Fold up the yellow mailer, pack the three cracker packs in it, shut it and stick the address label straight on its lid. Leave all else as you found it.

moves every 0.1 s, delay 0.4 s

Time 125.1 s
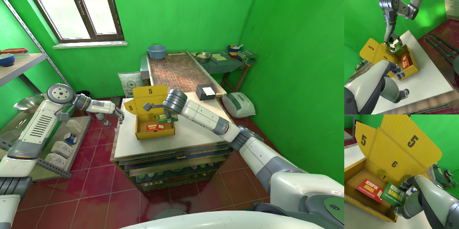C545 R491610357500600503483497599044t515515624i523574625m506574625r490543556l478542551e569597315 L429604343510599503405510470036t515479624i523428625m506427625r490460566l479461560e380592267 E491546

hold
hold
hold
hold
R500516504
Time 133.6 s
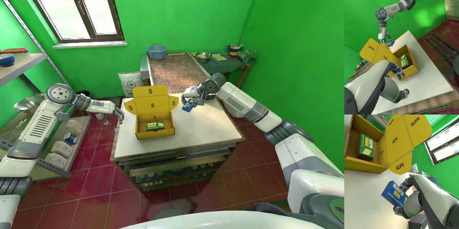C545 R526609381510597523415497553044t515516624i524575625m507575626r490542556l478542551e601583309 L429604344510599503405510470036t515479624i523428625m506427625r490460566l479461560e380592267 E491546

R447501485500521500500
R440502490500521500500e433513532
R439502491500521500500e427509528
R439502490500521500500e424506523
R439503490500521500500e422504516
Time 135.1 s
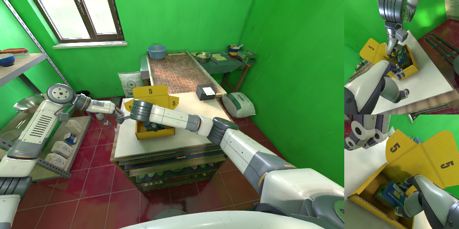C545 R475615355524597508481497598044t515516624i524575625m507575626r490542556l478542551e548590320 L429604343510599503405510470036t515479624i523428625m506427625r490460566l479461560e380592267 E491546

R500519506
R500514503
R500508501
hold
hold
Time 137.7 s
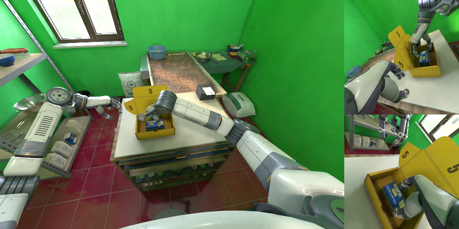C545 R476616355503600502433501574056t515511624i524582625m507583626r490540565l478539560e568592318 L424605359531595505427527437036t515479624i523428625m506427625r490460566l479461560e383596269 E491546

R501502502500480500500 L504501515
R501501501500480500500 L505500513
R500501501500480500500 L508500508
R501503501500481500500 L511500503
R500509501500488500500 L513500500
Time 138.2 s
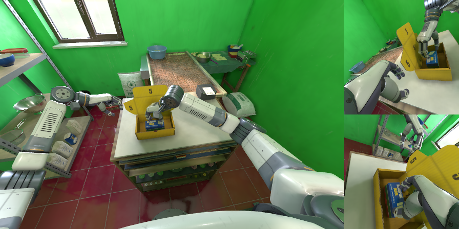C545 R477616356500600500412500547056t515511624i524582625m507583626r490540566l478539560e573590318 L423606366534594506432529432036t515479624i523428625m506427625r490460566l479461560e386595273 E491546

R501515501500495500500 L513500499
R501514500 L509500500
R501508500
hold
hold
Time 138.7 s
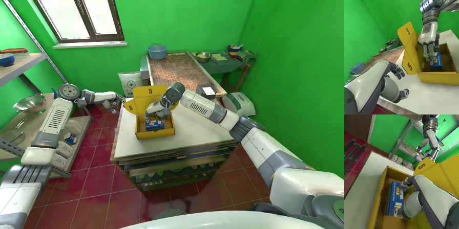C545 R477617357500600500401500517056t515511624i524582625m507583626r490540566l478539560e572588319 L428606370534594506432529432036t515479624i523428625m506427625r490460566l479461560e389595276 E491546

Rt501500500m499500500
hold
L500500500
L502501494500501501500
Rt501501501 L504501487501503501500e493501490
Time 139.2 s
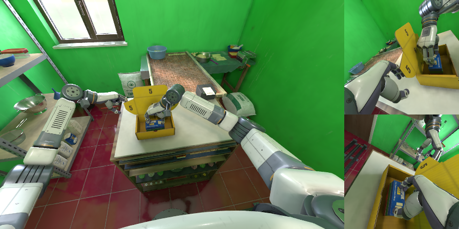C545 R477619357499600501401499516056t515511624i524582625m506582625r490540566l478539560e571589319 L430606370534594506432529433036t515479624i523428625m506427625r490460566l479461560e389596277 E491546

L506501481502506501500
L507501478503508500500
Rm501500500 L514500476504510500500i501500500
Ri500501500 L521500475505510500500
Rt501501500l501500500 L529499478505511500500
L532500483504511500500i501500501
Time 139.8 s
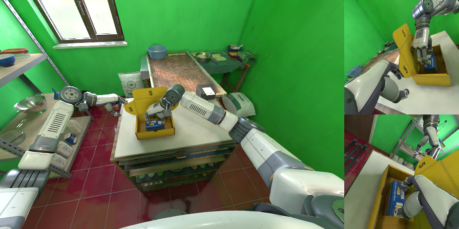C545 R477619357500600501401500516056t515511625i524582625m506582625r490540566l478539560e571589319 L432606364533594506428530437036t515479624i523428625m506427625r490460566l479461560e387596274 E491546

L532500493504511500500i501499501
L528501501504510500500
L519501504
Rm500500501 L508501503
Rt501501500
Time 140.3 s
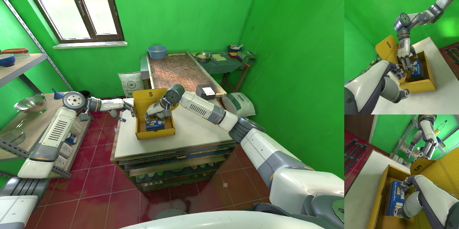C545 R477619357500600501401500516056t515511625i524582625m507582625r490540566l479539560e572589320 L443606354534594508419534452035t515479624i524428626m506428625r490460566l479461560e387600269 E491546

hold
Lm500498500
hold
R503505500t500506500i500495500m500495500 L499501499500500502500
R509492499498502502500t500505500 L495501486498498507500
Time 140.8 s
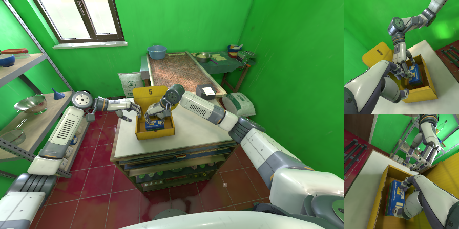C545 R477619357500600501401500516056t515511624i524583625m507582625r490540566l479539560e571589320 L450606354535593509416535459036t515479624i524427626m506428625r490460566l479461560e390602272 E491546

R519479497498504505500i500495500 L494501473497496513500
R535472494498506508500t500504500i500496500m500496500 L508502468497495516500
R550476491498506508500t500504500i500498500l500500499 L526503473497495516500
R560483495497506509500t500502500i500498500e558497474 L539506488496496514500m500501500
R561487502497506509500t500503500i500497500m500498500 L542509507496497511500
R560490511497506508500t499500500i500499500m499500500 L541513522497499508500
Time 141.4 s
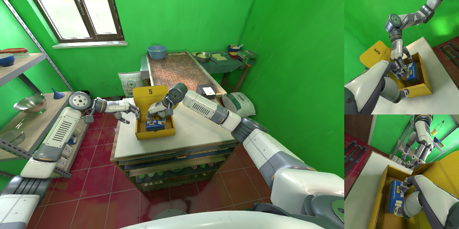C545 R480616356497600499402497518047t515515624i524578625m507578625r490540566l479539560e576589318 L448606349527596507414527456036t515479624i524427626m506427625r490460566l479461560e387600268 E491546

R557492517497505508500 L538515530498500505500
R551494527497505508500t500499500i500501500m500501500 L534519531498500504500
R542496536497506509500 L529523528498500504500
R526500548497506509500 L519523519
R511504554497505507500 L508520509
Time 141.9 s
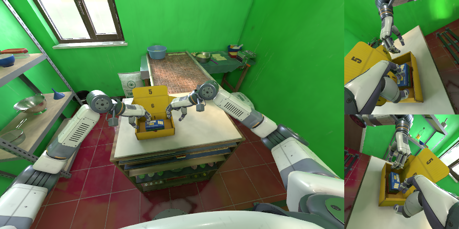C545 R506606355482598497406484529040t515519624i524574625m506574625r490540566l479539559e601587306 L463610346505600503413506450036t515479624i524427626m506427625r490460566l479461560e393599277 E491546

R495504550498503504500 L501512502
R485503540 Li500499500
R477503521
R474502504 L499508500t500501501i499499500
R481501496
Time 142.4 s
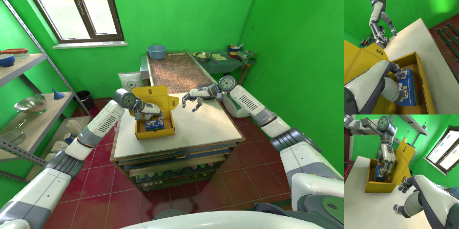C545 R523605374467594494412472538042t515518624i524575625m506575625r490540566l479539559e603587304 L475619357500600500413500450036t515479624i524429626m506428625r490460566l479461560e405599287 E491546

hold
Li500499500
hold
Lt500502500
hold
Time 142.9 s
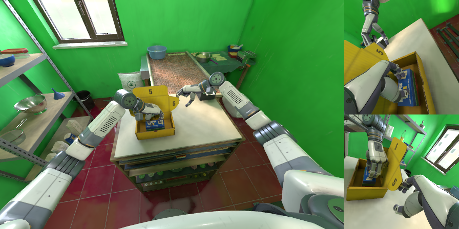C545 R514606384466594494413471539042t515518624i524575625m506575625r490540566l479539559e593587312 L475619357500600501413500450035t515478624i523428625m506428625r490460566l479461560e406600288 E491546

hold
hold
Lt500502501
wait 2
R499501495501499500500
R499502488502498500500e510501493
R500502480503495500500e514502490 Li501498500
R500501476503492501500
R495500473503490501500
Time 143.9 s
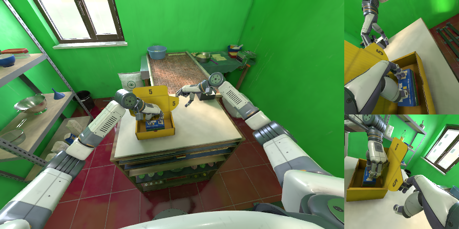C545 R514606384466594494413471540042t515518624i524575625m506575625r490540566l479539559e593587312 L475619357500600501413500450035t515478624i523428625m506428625r490460566l479461560e406599288 E491546

R488500471504489501500 Lt500503501
R481499471504489501500 Li500500501
R476500474504489501500i501501500
R472500483504490501500 Lt501503500i499501500l500501500
R473502492504491502500i501502500
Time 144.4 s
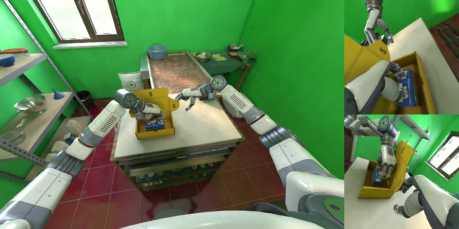C545 R514606374466594496410469530042t515518624i523575625m506575625r490540566l479539559e598589308 L475619357499600501413500450036t515478624i524427625m506428625r490460566l479461560e406599288 E491546

R481501497503493501500 Li500501500
R492501501501497500500 Li500501500
R498500502
Ri500499500m500502500
Ll500499500
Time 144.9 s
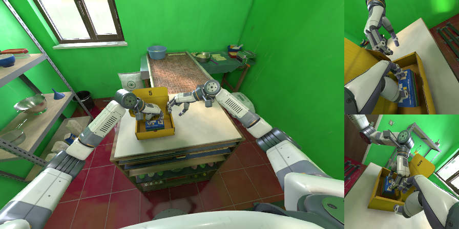C545 R503606363465593497407465511042t515518624i524575625m506574625r490540566l479539559e595592308 L475619357500600501413500450037t515479624i524427625m506428625r490460566l479461560e406599288 E491546

R506498497500504499500 L495500497499499500500t501501501
R516493490500511499500 L492484494500497500500i499501500
R518481488500516498500 L489476491501492499500
R508468493500518498500 L489479489502486499500t500499500
R497458502500519498500 L487491488502482499500
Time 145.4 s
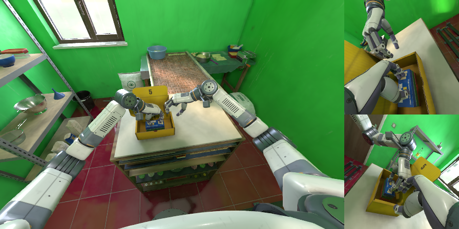C545 R501606363464593497407465509042t515518624i524575625m506575625r490540566l479539559e593592308 L476619357500600501413500450037t515480624i524427625m506428625r490460566l479461560e406599288 E491546

R490456508500519498500 L486498489502481499500t499498499i501499500
R485457511500519498500 L485499490501481499500
R481458510500519498500m500499500 L486499489501480499500
R474463509500519498500l500500501 L487497488502480499500
R466470509500519498500 L487498488502481499500
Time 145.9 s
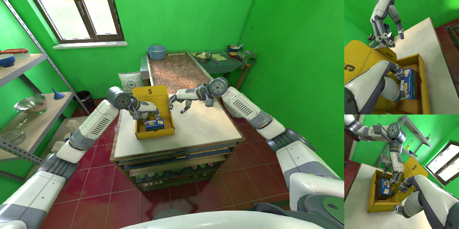C545 R505594360467594506411467532042t515518624i524575625m506576625r490540566l479539559e602587305 L471612353500600502423502436037t516480625i523428625m506428625r490460566l479461560e401599285 E491546

R460475512501519498500 L486498489502481499500
R459479515501519498500 L486499489502481499500
R461482521500519498500 L486499489502481499500
R464486527500519498500 L487498488502481499500
R466489532501519498500 L487498488501481499500
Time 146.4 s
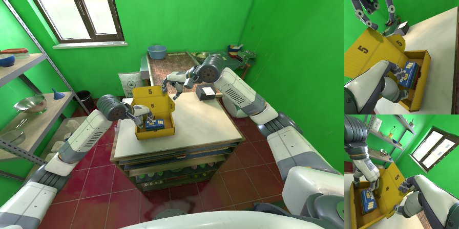C545 R495575365474595515425470559042t515518624i524575625m506575625r490540566l479539560e591578317 L464611347501600506448506415036t515478624i524427625m506428625r490460566l479461560e396603276 E491546

R467492534501519498500e452478512 L487499488501480500500
R469502532501516499500 L489501489501480500500
R474519526501510499500 L492504488502481499500
R481526517501505499500 L495510489502483499500
R492518508500502500500 L497515491501487500500
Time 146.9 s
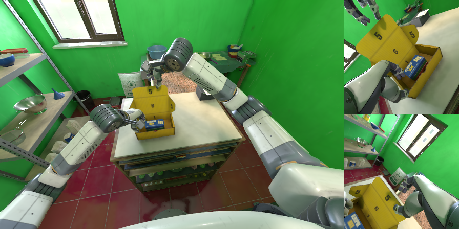C545 R477567377484596523446472580042t515518624i524575625m506575625r490540566l479539560e567569328 L458610342501600509479509403036t515478624i524427625m506428625r490460566l479461560e395606270 E491546

L499519494500491500500
L500523497
R500500500 L500520499
hold
L500513499
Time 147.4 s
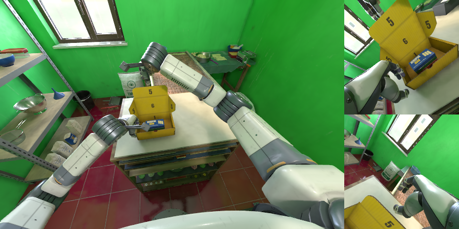C545 R465573388489596525460473587042t515518624i524575625m506575625r490540566l479539560e553567329 L453613336499599512509512401036t515478624i524427625m506428625r490460566l479461560e397611266 E491546

Lm500500503
Lm500500504
R500501499 Lm500499505
R501501490
R502503479500499500500 Lm500499505
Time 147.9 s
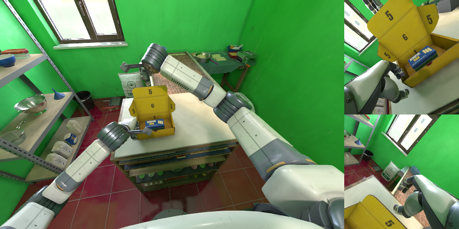C545 R466573388489596526460472587042t515518624i524575625m506575625r490540566l479539560e553567330 L453617337499599515513515402036t515478624i524427625m506427622r490460566l479461560e397613263 E491546

R505505465 Lm500499505
R507507456e515511497 Lm500498505
R507509457e514509497 Lm500498505
R506511465500500500500 Lm500497505
R504515473501500500500
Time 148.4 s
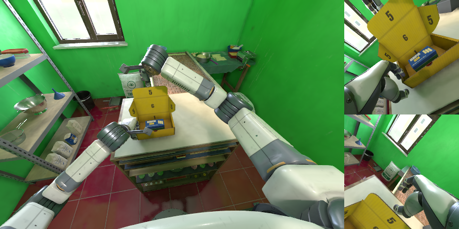C545 R466573384489596526460472587042t515518624i524575625m506575625r490540566l479539560e554568329 L453617337498599516513516402036t515478624i524427625m506428623r490460566l479461560e397613263 E491546

R503520477501500500500
R502524483502500501500t500497500 Lm500496504
R501528490502500501500t501495500 Lm500496504
R500530499502500501500t501492501 Lm500496504
R498529507502500500500t502490501 Lm500496504
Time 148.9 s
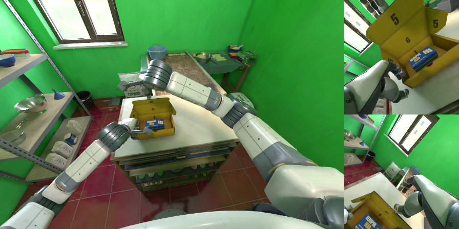C545 R469577364488595527460470586040t515520624i524575625m506575625r490540566l479539560e560574328 L453617337498599516513516402035t515478624i524427625m506429625r490460566l479461560e397613264 E491546

R498521509t501490501
R498512507t501490501
R499507505500500500500
Rt501494501
R499504505t501496501 Lm500496503
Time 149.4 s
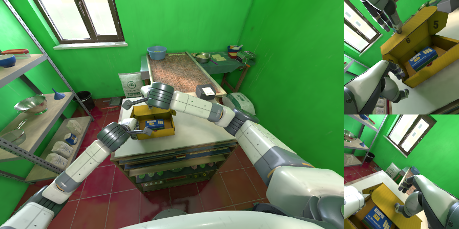C545 R470587360486594531460466585038t515522623i524575625m506575625r490540566l479539560e564582325 L453617337498599516513516402036t515478624i524427625m506428626r490460566l479461560e396613264 E491546

Rt500498501
R499505506501500500500t500512500i500488500m500488500
R499509508502500501500t499513500
R499512510503501501500t500513499i500492500m500493500 Lm500496503
R499513512502503501500t500506499i499498499
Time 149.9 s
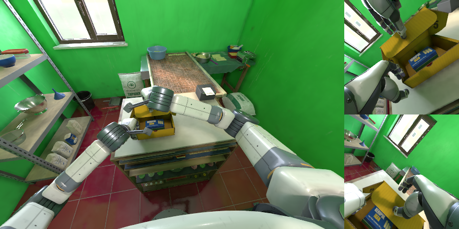C545 R470589360486594532460466585047t516513625i524575625m506575625r490540566l479539560e564583324 L453617337498599516513516402036t515478624i524427625m506428626r490460566l479461560e397613264 E491546

R498513514501505500500t501506498i499496499m500499499r500500499l500500499
R498512515500505500500t501508498i499494498m500497498r500500497l501500497
R498511515500505500500t501505499i500496499m500498499e495500501
R498510515500505500500t501503500r500500497l501500497
R498509514500505500500t501501500i500497500r500500497l500500498
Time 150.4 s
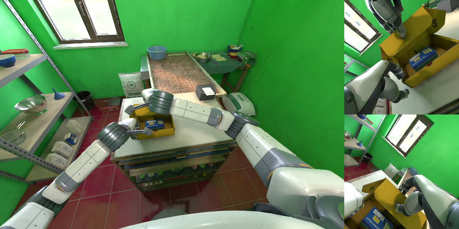C545 R470592363486593535463462585027t514524624i524567626m506565625r490540566l479539560e565585323 L453617337498599516513516402036t515478624i524427625m506427625r490460566l479461560e396613264 E491546

R498508512500505500500l500501498
R499507510500504500500r500501498 Lm501496504
R499505507t499500500l500501499
R499505505499501499500r500501499
R499504505t499502500i499496499m500497500 Lm500496504
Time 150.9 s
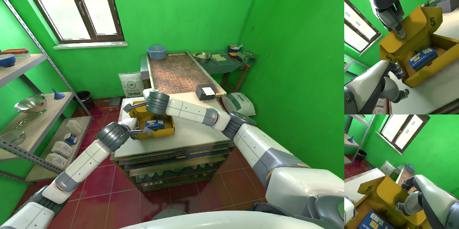C545 R470595368488592536470462588020t515529623i524564625m506563624r490540562l479539556e562585324 L453616337498599516513516402036t515478624i524427625m506427625r490460566l479461560e397613264 E491546

Rt500503500i499495499l500500499
Ri499496499
R500501502497497499500t500501500i500499500m500501500
R500499500494494498500t500498500i500502500m500503500l500500501
R499497499493493497500t500496500i501504500m500505500
